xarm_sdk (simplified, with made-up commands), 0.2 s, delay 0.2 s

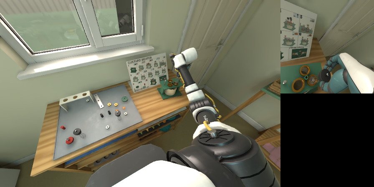R 499 -594 1086, -1 -1 -100, 64 -77 0, 33, tips 16 21 124, 24 69 125, 6 69 125, -10 43 56, -22 42 51. Base. Head -25 48. Camera 64 -40 1542, 60 -28 -75, -42 -91 0
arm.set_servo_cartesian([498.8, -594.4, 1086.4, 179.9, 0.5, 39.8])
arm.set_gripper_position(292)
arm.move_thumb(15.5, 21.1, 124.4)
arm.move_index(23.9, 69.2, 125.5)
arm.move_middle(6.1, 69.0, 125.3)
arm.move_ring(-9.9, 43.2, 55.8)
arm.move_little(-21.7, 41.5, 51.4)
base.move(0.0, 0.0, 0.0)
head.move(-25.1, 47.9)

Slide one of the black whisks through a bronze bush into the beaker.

arm.set_servo_cartesian([500.6, -596.4, 1064.9, 180.0, 0.5, 39.8])
arm.set_gripper_position(160)
arm.move_thumb(16.6, 37.0, 121.1)
arm.move_index(22.8, 61.5, 123.7)
arm.move_middle(6.0, 61.4, 122.6)
arm.move_ring(-10.1, 43.5, 55.6)
arm.move_little(-21.0, 40.6, 52.3)
base.move(0.0, 0.1, 0.0)
